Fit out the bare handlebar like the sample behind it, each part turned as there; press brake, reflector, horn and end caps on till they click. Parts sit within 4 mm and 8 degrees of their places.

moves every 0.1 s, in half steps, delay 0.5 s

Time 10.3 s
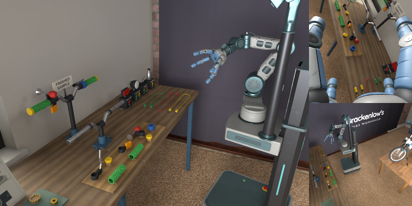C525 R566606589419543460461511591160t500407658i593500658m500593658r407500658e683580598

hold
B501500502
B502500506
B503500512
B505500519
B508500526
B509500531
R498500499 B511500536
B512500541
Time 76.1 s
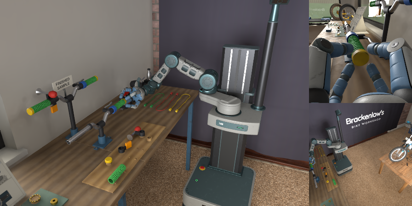C525 R453656592439501421444570544046t500468657i532500658m500532658r468500657e529610650

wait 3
R512500525t500495500i505500500m500505500r495500500
R528500549499500497500
R541500565500500481500
R549500561502498463500
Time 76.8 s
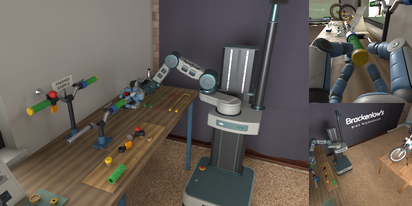C525 R453656592439501421444570544046t500468657i533500657m500533658r467500658e529610650

R553500554503500452500e568436521
R555500551505504446500
R558500547504506443500
R556500546506508444500
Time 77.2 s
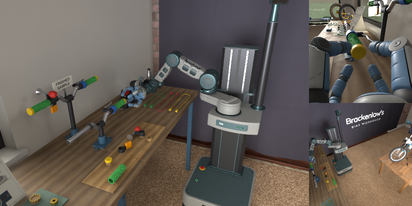C525 R458657601439504421448573544055t500463657i537500657m500537658r463500658e534608656

R555500548507510445500
R555500548506514447500
R556500546506516447500
R556502546509518446500
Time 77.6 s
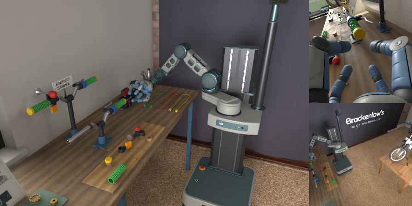C525 R472658614444532423485587547056t500463657i537500657m500538658r462500658e548594658

R554502545512520448500
R554502545511522450500
R554500545513526451500e539478480
R553500547515528452500
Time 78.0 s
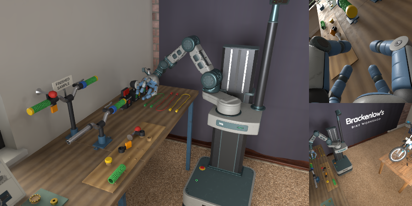C525 R484658624454555431525583550056t500463657i537500657m500538658r462500658e561583655

R554500545517528456500
R553502544518530457500
R554504545520532458500
R554504545520534458500
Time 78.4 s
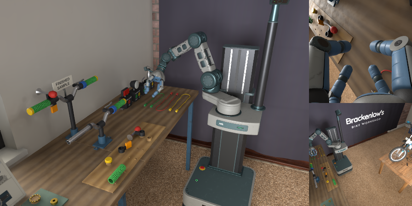C525 R495659633465573442558566548056t500463657i537500657m500538658r462500658e570577651

R553504544522534462500
R553502544526536464500
R554502545526536467500
R553504544527536470500e519496479
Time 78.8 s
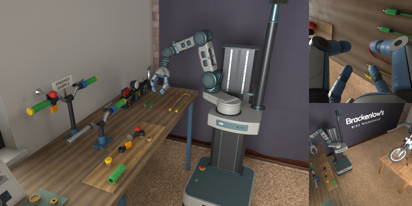C525 R507660644479589459585538538056t500463657i537500657m500538658r462500658e577574645

R544504536525530473500
R535502527520524480500
R517500514514512490500
hold
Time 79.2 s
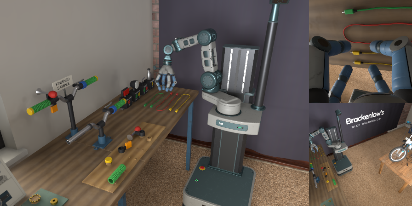C525 R520661655495597478598508516056t500463657i537500657m500538658r462500658e581572638

hold
hold
hold
hold
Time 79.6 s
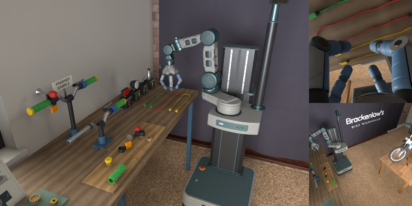C525 R528661661506599492600493498056t500463657i537500657m500538658r462500658e584572635

B503500500
B510500500
B517500500
B523500501
R500500500 B529500501
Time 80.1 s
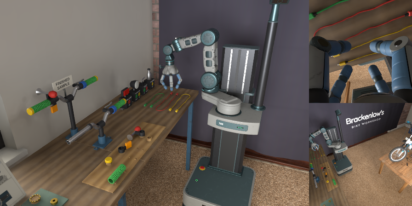C525 R528662661507600493600493498056t500463657i537500657m500538658r462500658e584572635

B535500501
B541500501
B546500502
B551500502
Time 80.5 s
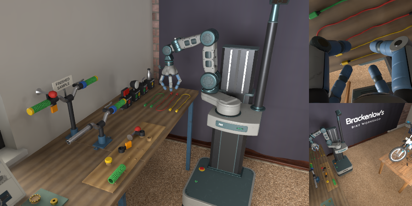C525 R525662656507600492600493498056t500463657i537500657m500538658r462500658e580572629

B555500502
B559500502
B563500502
B566500502
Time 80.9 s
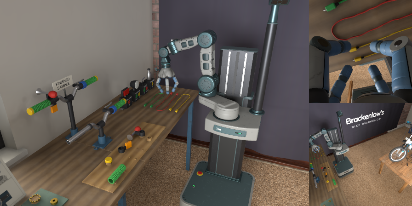C525 R518662641507599492600493499056t500463657i537500657m500538658r462500658e573572613

B567500502
B569500502
B570500502
B570500502
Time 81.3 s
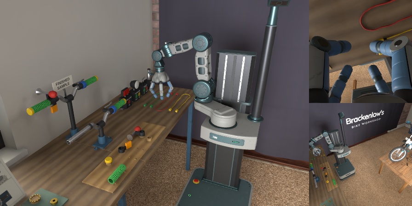C525 R507662618507599493600493499056t500463657i537500657m500538658r462500658e561572589

B570500502
B569500502
B567500502
B565500502
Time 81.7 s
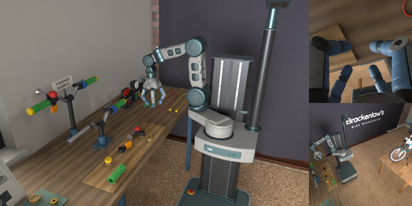C525 R493662589507600493600493500056t500463657i537500657m500538658r462500658e548572561

B562500502
B558500502
B554500502
B550500501
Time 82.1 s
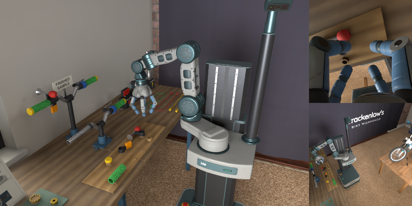C525 R480662560507600493600493500056t500463657i537500657m500538658r462500658e535572532

B546500501
B540500501
B534500501
B528500501
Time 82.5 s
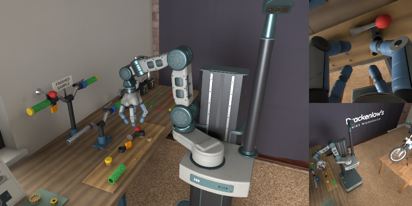C525 R468662535507600493600493501056t500463657i537500657m500538658r462500658e523572508

B522500500
B515500500
B508500500
hold
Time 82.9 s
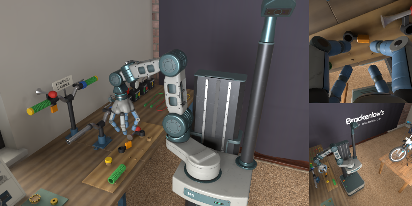C525 R459662515507600493600493501056t500463657i537500657m500538658r462500658e516572491

hold
R495526518500504500500
R491554535500506500500
R492566531500504500500
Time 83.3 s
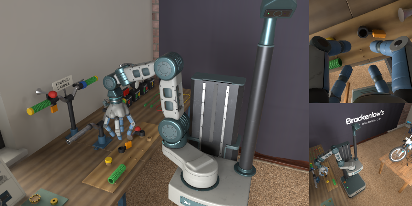C525 R456662508507600493600493502056t500463657i537500657m500538658r462500658e513572484

R497560515
R501538503
hold
R500500500
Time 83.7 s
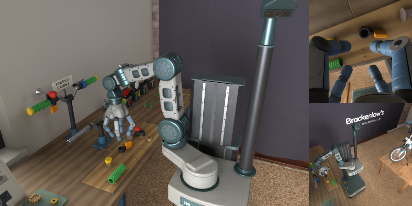C525 R455667512507599493600493499056t500463657i537500657m500538658r462500658e509572487

hold
hold
R498500499
R497500498
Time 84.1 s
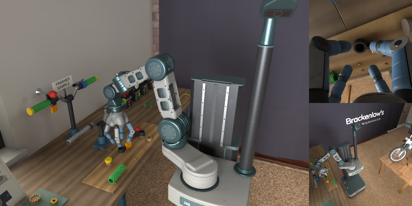C525 R455676514507599492600493499056t500463657i537500657m500538658r462500658e504573490

R497500498
hold
hold
R501522498t500505500i495500500m500494500r506500500
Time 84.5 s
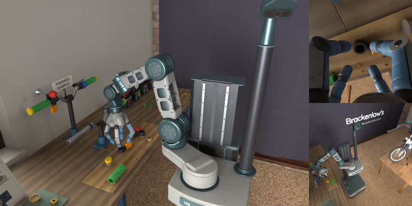C525 R455676514507600493600493499056t500463657i537500657m500538658r462500658e505573490

R502542497498500499500
R502540497t500505500i495500500
R503530499t500503499i495500499m500495498r505500498
R502524501t500501500i499500500m500499500r501500500
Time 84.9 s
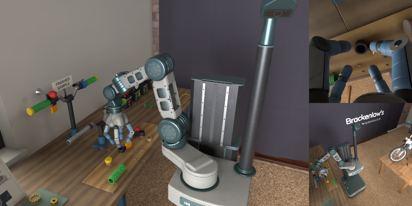C525 R454676514507600493600493499056t500463657i537500657m500538658r462500658e504573490

R500522500
R500514500
hold
hold
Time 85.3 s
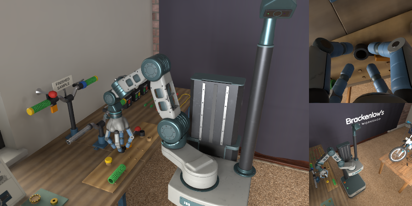C525 R455684513507599492600493499044t500469657i532500657m500531658r468500657e500575492

Rt500505500i495500500m500494500r506500500
hold
Rt500505500i495500500m500494500r506500500
Rt500505500i495500500m500494500r506500500
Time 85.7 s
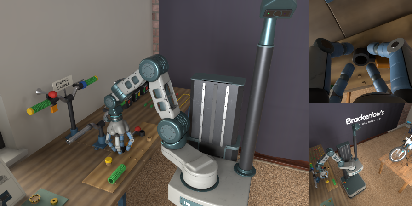C525 R455687514507599492600493499044t500469657i532500657m500532658r468500658e498575492

Rt500505500i495500500m500494500r506500500
Rt500505500i495500500m500494500r506500500
Rt500502499i498500499m500496498r503500498
Rt500504498i493500497m500491496r508500496
Rt500507496i488500494m500487493r512500494
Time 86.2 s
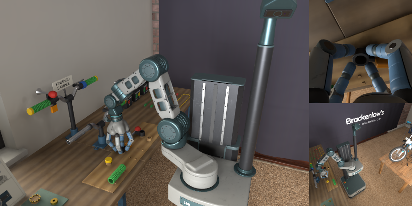C525 R455687514507599492600493499031t500475657i526500657m500525658r475500658e498575492

Rt500508496i487500494m500486493r513500494
hold
Ri489500495m500487494
hold
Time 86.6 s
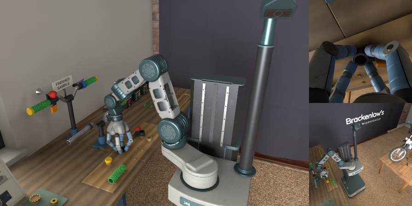C525 R455687514507599492600493499028t500476658i525500658m500524659r477500658e498575492

hold
hold
hold
R502500501
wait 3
R500486500e512498500
R500470500e519494496
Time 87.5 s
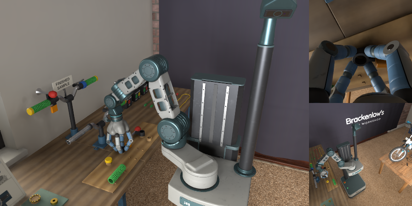C525 R455687514507599492600493499027t500477657i524500657m500522658r478500657e498575492

R501456498e524492489
R500446500e527490484
R499426502e534490481
R505412508e537490484
R519426534e533494498
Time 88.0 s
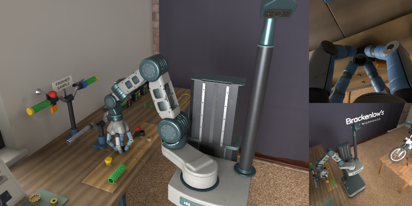C525 R455685514507599492600493499027t500477657i524500657m500523658r478500657e501575492

R533452567e524500518
R543482588e515504531
R548502594e510506540
R550508595501500498500e503508540
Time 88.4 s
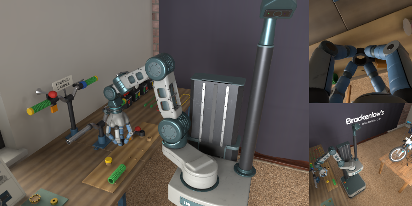C525 R455671514507599492600493499027t500477657i524500657m500523658r478500657e508573488

R549508597e496508538
R547508596e491510539
R547510596e493514543
R549510597e493516548
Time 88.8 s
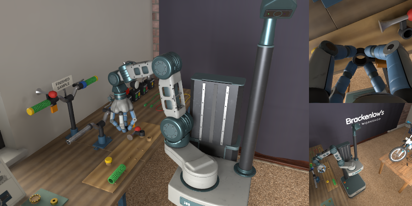C525 R462663529507599492600493499027t500477657i524500657m500523658r478500657e512573494

R548508594e496518550
R539506578e493518543
R530506560e495518533
R515502531e496510517
